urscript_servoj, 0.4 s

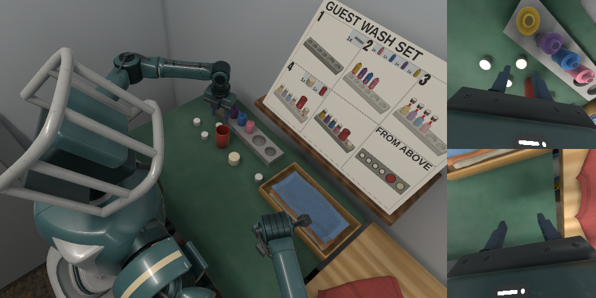R joints 112 78 -108 140 -93 84 -119, 328 -274 122, 17 0 -99, 0 -100 0, 64. L joints 86 41 -87 83 87 -89 67, 534 228 74, 0 0 -100, 41 -91 0, 45. Torso joints 280. Base. Camera 41 -383 939, 38 45 -81, 79 -61 4
servoj([1.9583, 1.3585, -1.8897, 2.4365, -1.6189, 1.4642, -2.0690]) # right
rq_move(106) # right
servoj([1.4933, 0.7083, -1.5254, 1.4474, 1.5135, -1.5549, 1.1628]) # left
rq_move(150) # left
set_torso([0.280])
set_base([0.000, 0.000, 0.0000])

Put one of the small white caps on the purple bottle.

servoj([1.4390, 0.7036, -1.5367, 1.4374, 1.4768, -1.5018, 1.1605]) # left
set_base([0.000, 0.000, 0.0001])
